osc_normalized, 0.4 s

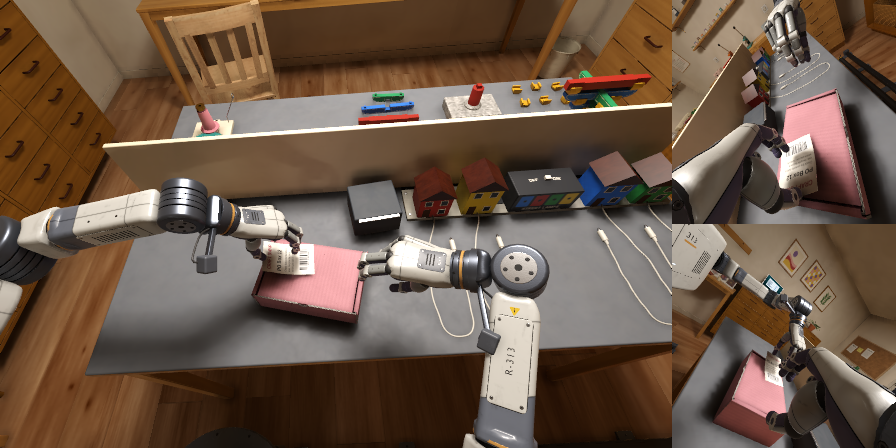R 569 -314 164, 2 50 -86, -3 86 50, 51, tips 15 13 124, 23 80 125, 7 80 125, -10 40 66, -22 39 60. L 591 -90 121, 3 -2 -100, -57 82 -3, 52, tips 15 -13 125, 24 -80 125, 6 -80 125, -10 -40 66, -22 -39 60. Base. Camera 335 -335 696, 51 21 -83, 30 -95 -5

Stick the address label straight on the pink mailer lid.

[0.000, 0.000, 0.000, 0.000, 0.000, 0.000, -0.07, 0.000, 0.000, 0.000, 0.000, 0.000, 0.000, 0.000, 0.000, 0.000, 0.000, 0.000, 0.000, 0.000, 0.000, 0.000, -0.009, -0.033, 0.008, 0.002, 0.000, -0.242, -0.08, 0.000, 0.000, 0.000, 0.000, 0.000, 0.000, 0.000, 0.000, 0.000, 0.000, 0.000, 0.000, 0.000, 0.000, 0.000, 0.000, 0.000, 0.000]
